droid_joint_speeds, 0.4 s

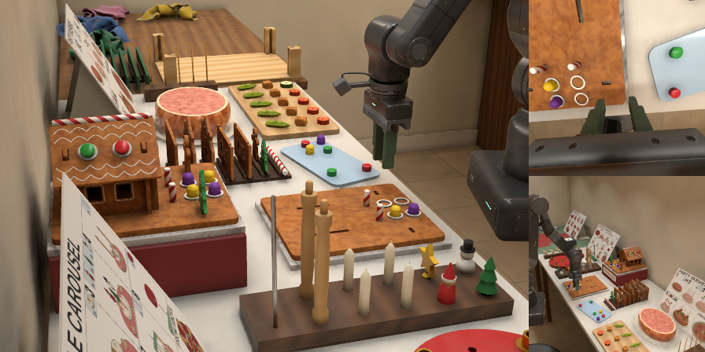R joints -21 25 118 1 37 4, 377 52 84, -1 0 -100, 27 -96 -1, 34. Torso joints 435. Base. Camera 562 1266 580, 3 -91 -40, -100 -3 0

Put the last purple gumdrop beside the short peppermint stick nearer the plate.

[0.79, 0.12, -0.28, 0.00, 0.15, -0.80, 0.69, 0.000, 0.000, 0.000, 0.000]
